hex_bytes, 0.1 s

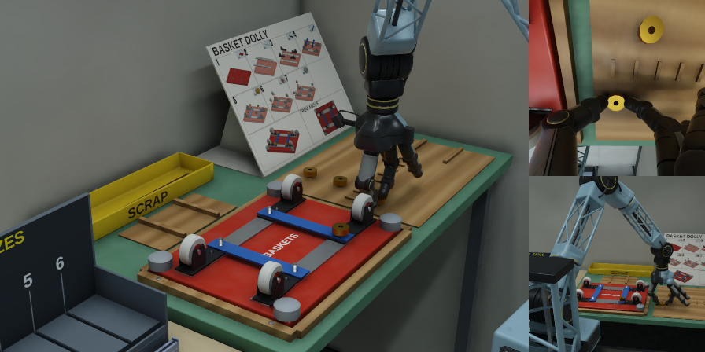R 230 666 1429, 3 100 2, 56 -3 83, 24, tips 0 -26 176, 30 123 159, 0 21 177, -30 119 162. Base. Camera 695, 0 40 91, 100 -1 0

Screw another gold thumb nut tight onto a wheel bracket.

7FE8027B9800800800F2B8008008008007DD8148008008008007D281E800800800
